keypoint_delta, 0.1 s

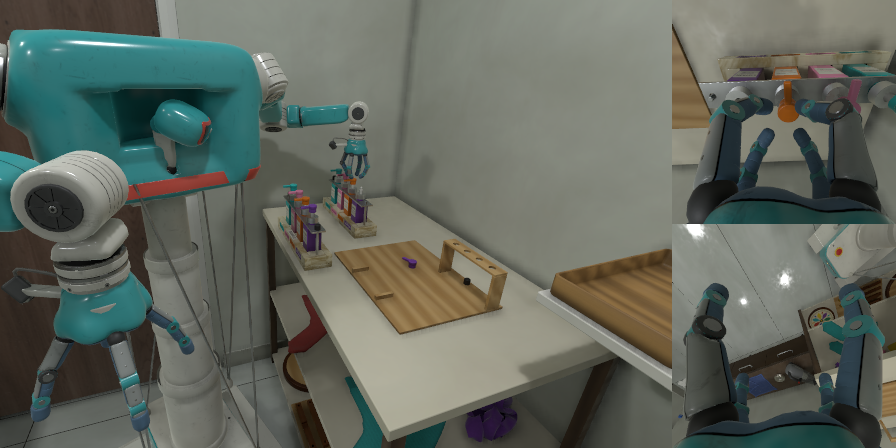R -228 327 308, 0 100 0, 75 0 66, 126, tips 0 -73 123, 72 0 123, 0 72 123, -72 0 123. L 80 349 1265, -1 100 1, -90 -1 43, 35, tips 0 24 123, 24 0 123, 0 -24 123, -24 0 123. Base. Camera 542, 2 40 92, 100 -4 0

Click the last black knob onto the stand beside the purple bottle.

R500500500t500500500i500500500m500500500r500500500 L523486463488496521487504502t500500500i500500500m500499500r500500500 B500500500
